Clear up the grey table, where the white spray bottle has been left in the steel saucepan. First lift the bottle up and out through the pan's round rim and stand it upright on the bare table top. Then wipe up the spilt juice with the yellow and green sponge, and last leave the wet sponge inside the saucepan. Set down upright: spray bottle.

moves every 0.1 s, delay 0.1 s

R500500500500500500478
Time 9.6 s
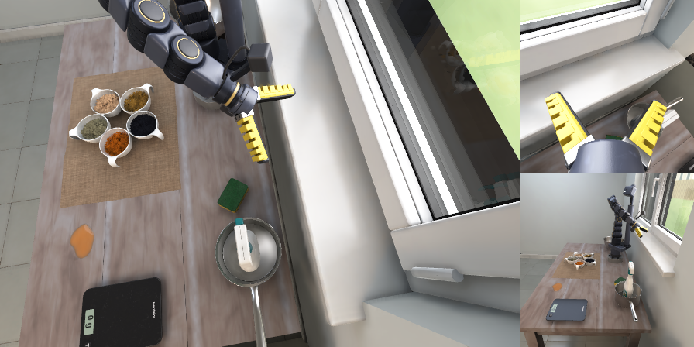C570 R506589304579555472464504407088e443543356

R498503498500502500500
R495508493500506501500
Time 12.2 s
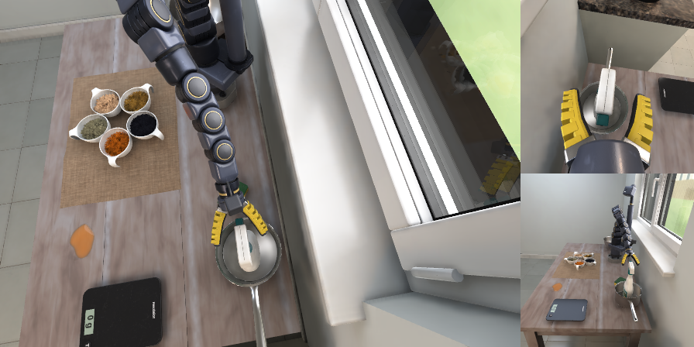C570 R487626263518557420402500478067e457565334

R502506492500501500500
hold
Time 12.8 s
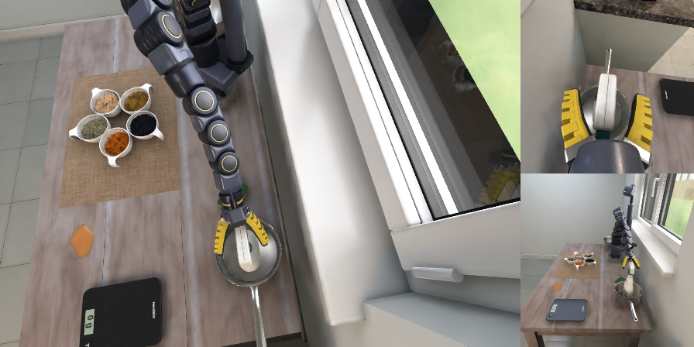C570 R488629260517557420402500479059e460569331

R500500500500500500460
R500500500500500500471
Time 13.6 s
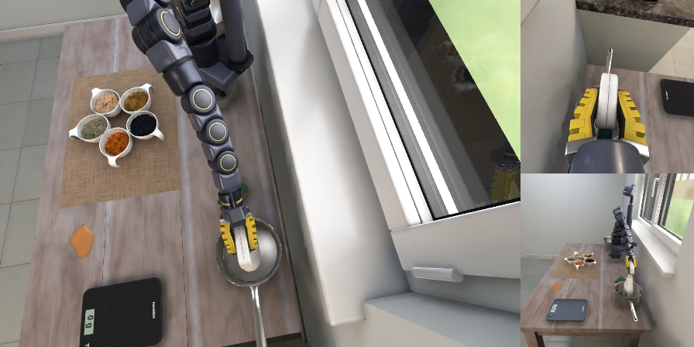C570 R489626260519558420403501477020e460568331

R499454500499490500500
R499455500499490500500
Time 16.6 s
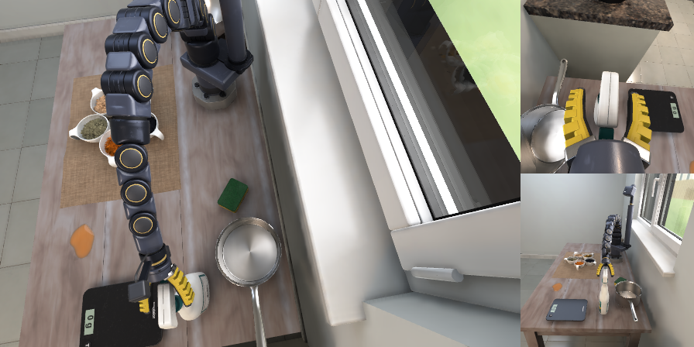C570 R453630233514557419401500483063e447577315

hold
R500500501
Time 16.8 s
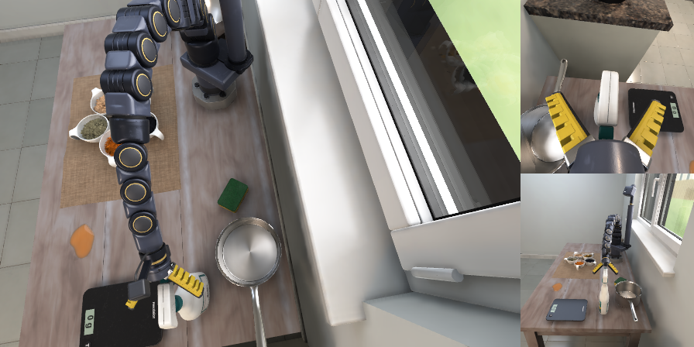C570 R453630233514557419401500483088e446577316

R500498503
R499491511
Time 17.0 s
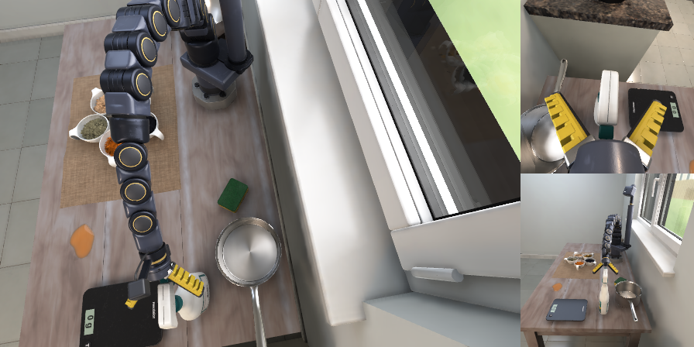C570 R453630234514557419401500483088e446577316

R497483521
R496473530
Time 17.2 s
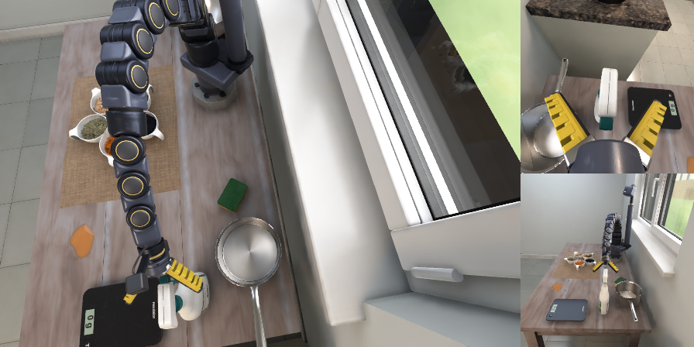C570 R453628237514557419401500483088e446575318

R495468534
R497472533500502500500
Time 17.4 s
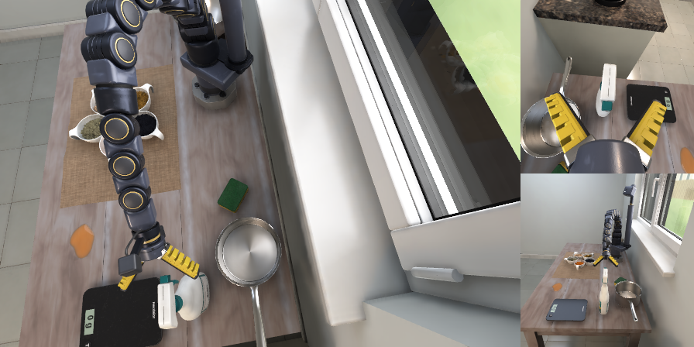C570 R452621244514557419401501483088e443569323

R501482528501504501500
R512498522502507501500
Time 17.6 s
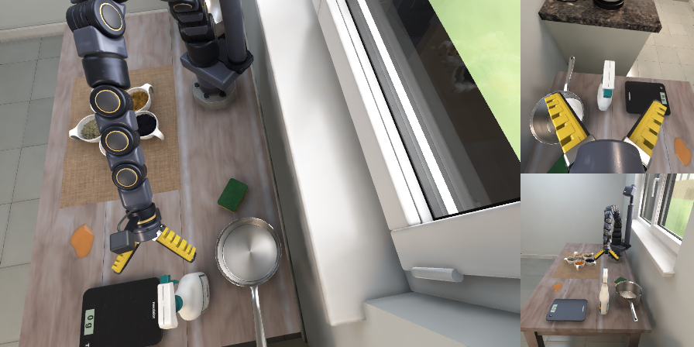C570 R451616251513556418401500485088e441562330

R520515518502512500500e523499506
R528528515503515500500e533509498
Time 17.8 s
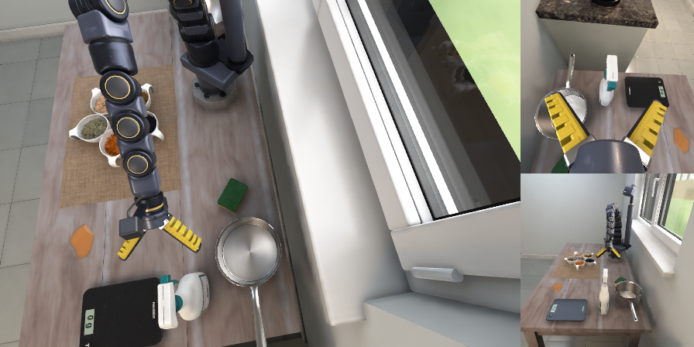C570 R455617255507558419400500491088e443559334

R532535514503516500500e538516492
R529539520504516500500
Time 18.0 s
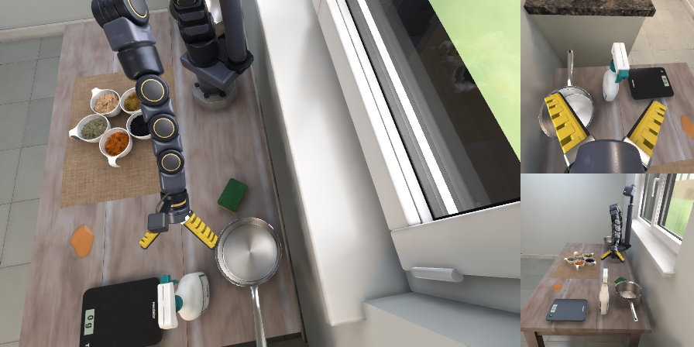C570 R461623258498560420400500503088e450561334

R524539527504514500500
R519538532504512500500
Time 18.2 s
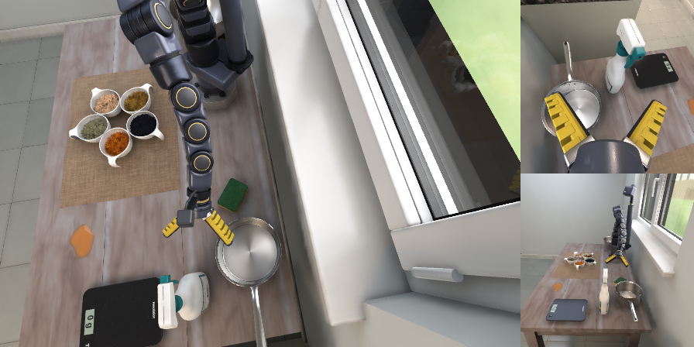C570 R467632263489562422401501515088e457565332

R516536535504510500500
R513536539504508499500
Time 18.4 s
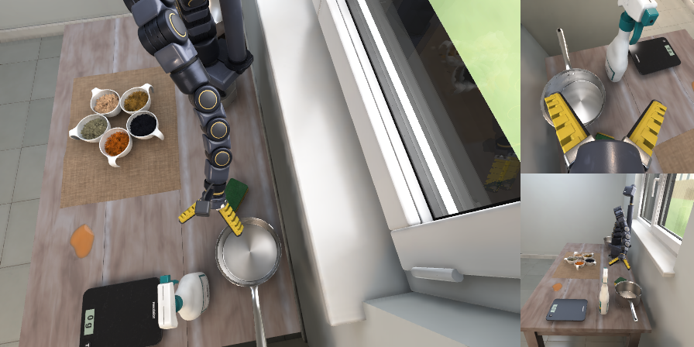C570 R471640270482564425403500523088e461569332

R511534540504508499500
R510533542504507499500e509520504
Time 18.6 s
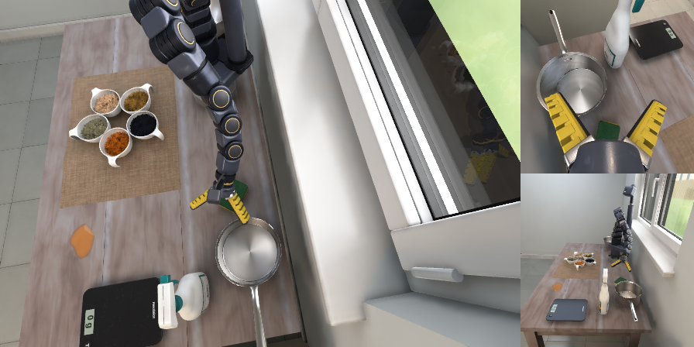C570 R473648279479566428404501529088e463573333

R508531542504507499500e508520504
R507530542504506499500e505522504
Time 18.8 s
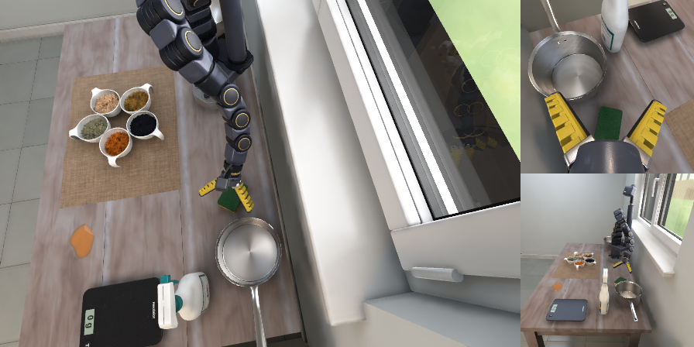C570 R475655288476568431406500534088e465578334

R506528540504506498500e504523503
R505522532503504498500
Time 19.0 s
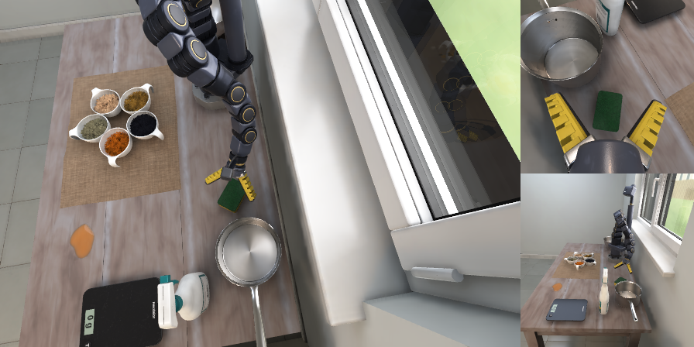C570 R477662298473571435407500538088e466583335

R503515521502503499500
R501508512
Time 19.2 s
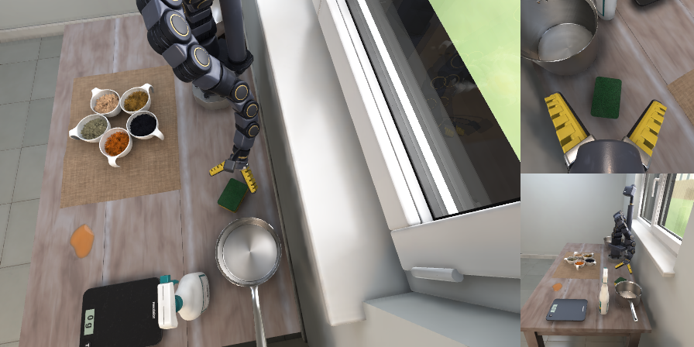C570 R478666304473572437409501541088e467587335

R500503504
hold
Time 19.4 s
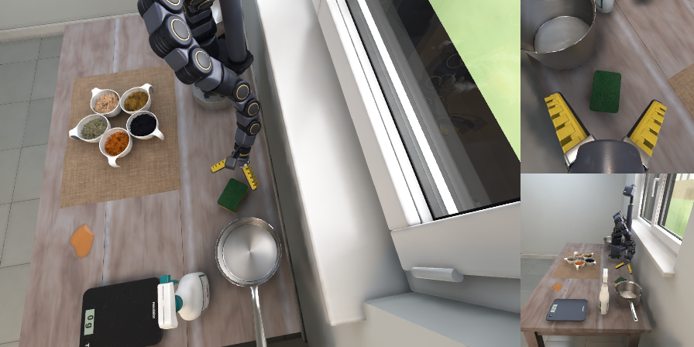C570 R478667306472573437409501541088e467589336

R500500500
R499501500500500501500
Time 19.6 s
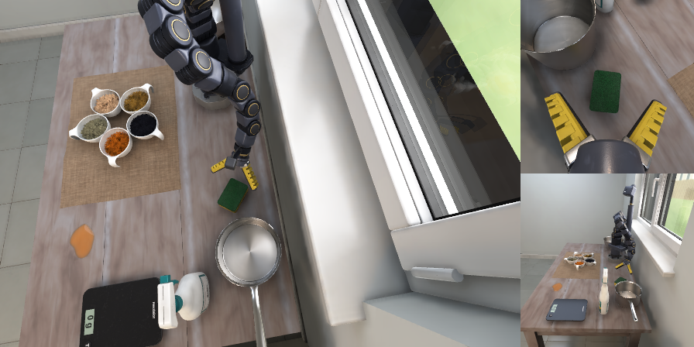C570 R478667306472573437409501541088e467589336

R498511496498500502500
R496523492495500502500
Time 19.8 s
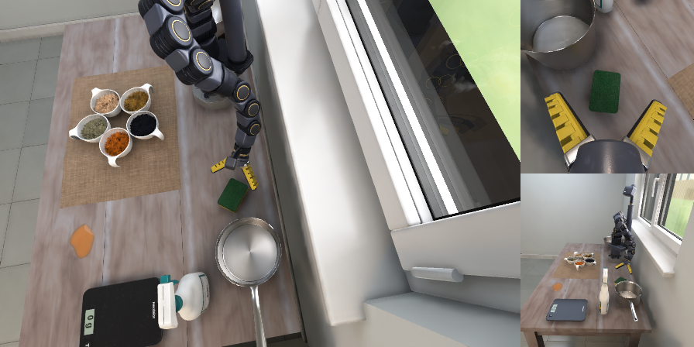C570 R478668305471572437409500541088e467589336

R496532491494500502500
R496537491495500502500
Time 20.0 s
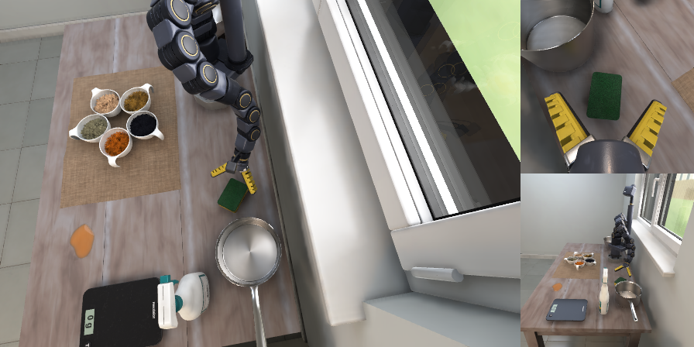C570 R477674303470569434409500542088e469595334

R496531492e513529493
R497522495499500501500e515517495
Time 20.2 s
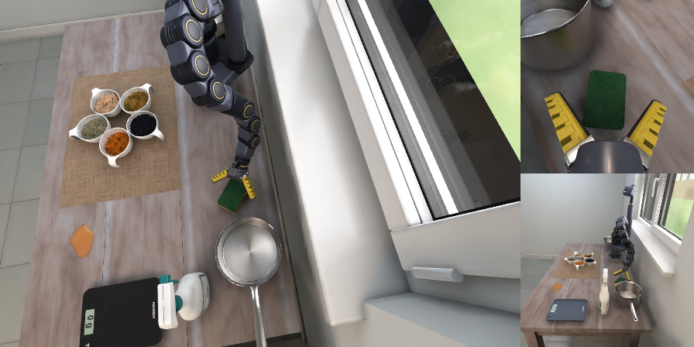C570 R476682301469566432409500542088e471603332

R500512499e511508497
hold
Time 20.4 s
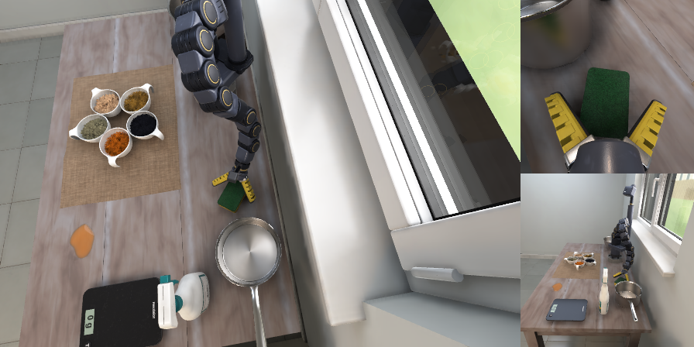C570 R475686301469566432409500542088e474607331

hold
hold
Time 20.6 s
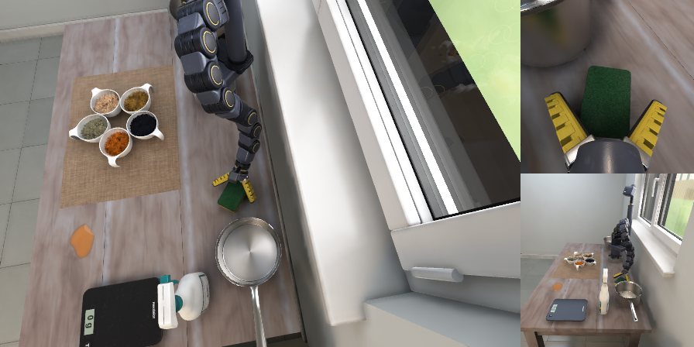C570 R476687301469566432409500542088e475608331

hold
hold
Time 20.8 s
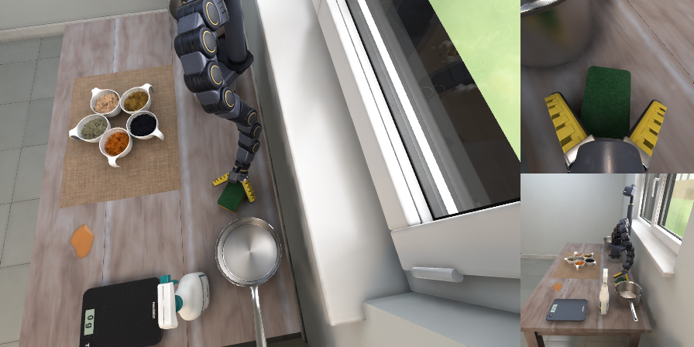C570 R475686301469566432409500542088e475608331

R500500499499500500460
R500500500499500500460
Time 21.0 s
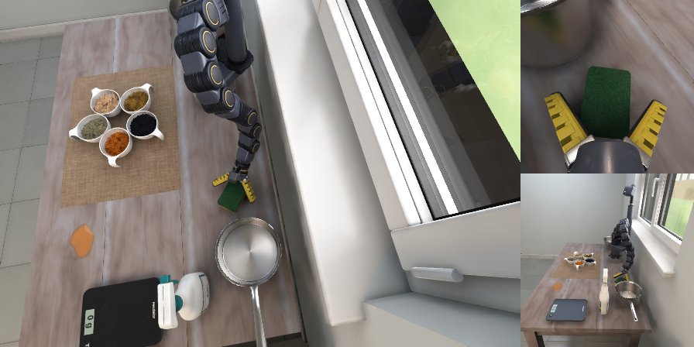C570 R475686301469566432409500542088e475608331

R500500500500500500460
R500500500500500500477
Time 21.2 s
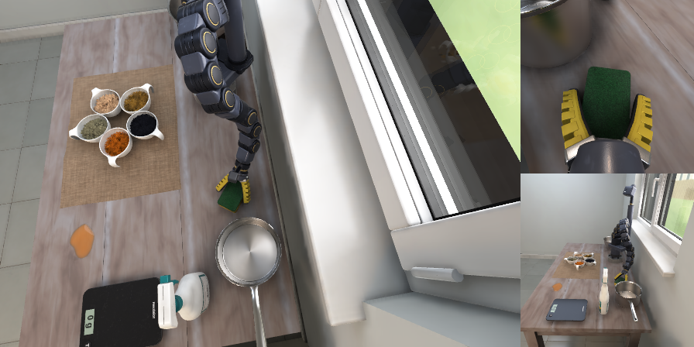C570 R475686301469566431409500542056e475608331

hold
hold
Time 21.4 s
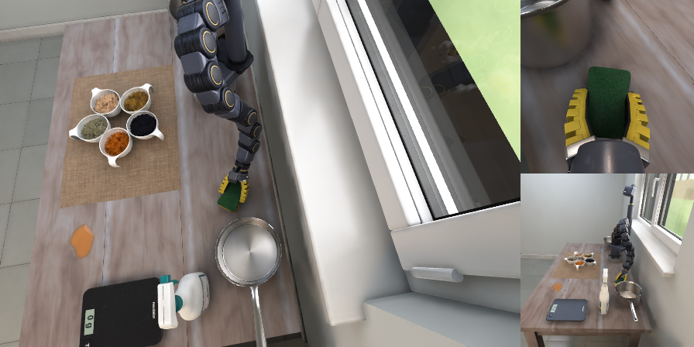C570 R475686301469566431409500542049e475608331

R497494498500501500500
R491484494500503500496e479488501
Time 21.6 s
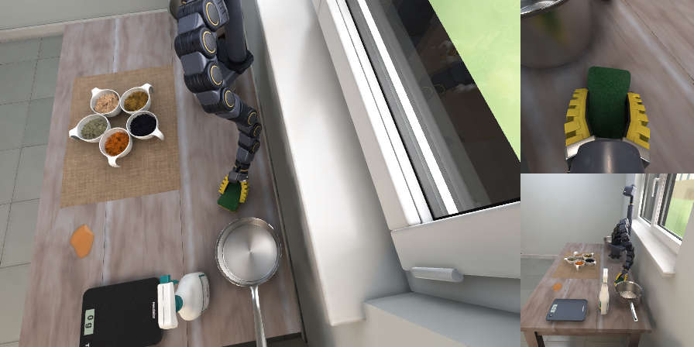C570 R475686301468566431409500542048e475608331

R482476487500506500500
R471474481499508500500
